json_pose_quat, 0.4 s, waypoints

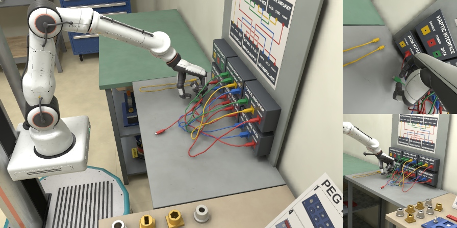R 672 74 29, 5 -30 -95, 97 23 -2, 8, tips 25 46 154, 25 88 157, 9 62 105, -14 57 94, -30 56 85. Base. Camera 428 -953 775, 11 78 -62, 99 -16 -3
{"arm": {"position": [0.672, 0.074, 0.029], "rotation": [0.115, 0.613, 0.775, -0.105], "gripper": 0.008, "thumb": [0.025, 0.046, 0.154], "index": [0.025, 0.088, 0.157], "middle": [0.009, 0.062, 0.105], "ring": [-0.014, 0.057, 0.094], "little": [-0.030, 0.056, 0.085]}, "base": [0.000, 0.000, 0.000]}

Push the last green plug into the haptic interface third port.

{"arm": {"position": [0.677, 0.067, 0.013], "rotation": [0.113, 0.612, 0.775, -0.108], "thumb": [0.025, 0.046, 0.155], "middle": [0.009, 0.061, 0.104], "ring": [-0.014, 0.058, 0.093], "little": [-0.030, 0.055, 0.085]}}
